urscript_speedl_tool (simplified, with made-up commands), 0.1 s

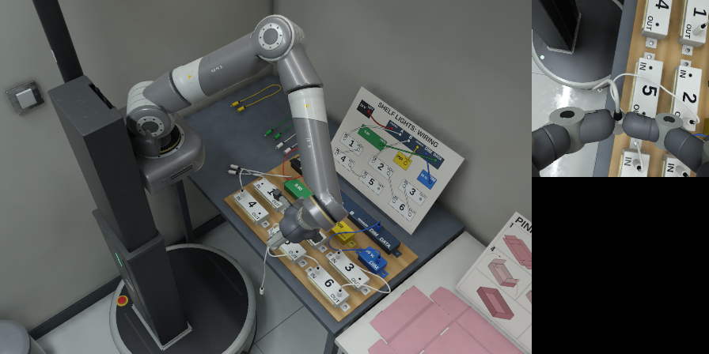R 47 1148 774, -30 88 38, 70 -7 71, 6, tips 0 -17 159, 30 94 177, 0 12 161, -30 94 176. Base. Camera 2187, 0 76 64, 100 0 0

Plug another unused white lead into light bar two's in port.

speedl(in_tool([0.005, 0.036, 0.023, -0.04, 0.12, 0.09]), a=5)
rq_move(255)
set_thumb([0.000, -0.020, 0.015])
set_index([0.000, 0.000, 0.000])
set_middle([0.000, 0.035, 0.025])
set_ring([0.000, 0.000, 0.000])
set_base([0.000, 0.000, 0.00])
